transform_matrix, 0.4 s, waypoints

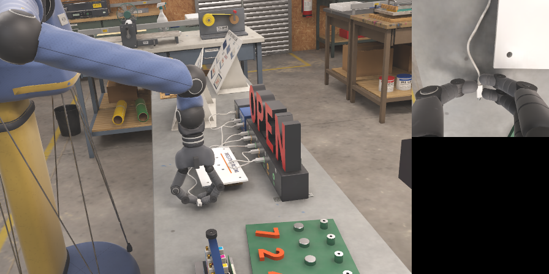R 563 -715 15, 0 -9 -100, 100 1 0, 4, tips 0 -16 158, 15 7 160, -15 14 159. Base. Camera 497 -1860 673, 8 93 -37, 99 -12 -8
matrix: -0.008 1.000 -0.001 0.563 0.996 0.008 -0.087 -0.715 -0.087 -0.002 -0.996 0.015; gripper: 0.004; thumb: 0.000 -0.016 0.158; index: 0.015 0.007 0.160; middle: -0.015 0.014 0.159
base: 0.000 0.000 0.000

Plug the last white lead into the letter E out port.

matrix: -0.045 0.982 0.182 0.547 0.996 0.029 0.090 -0.636 0.083 0.185 -0.979 0.147; gripper: 0.000; thumb: 0.000 -0.002 0.150; index: 0.015 -0.004 0.153; middle: -0.015 0.003 0.153
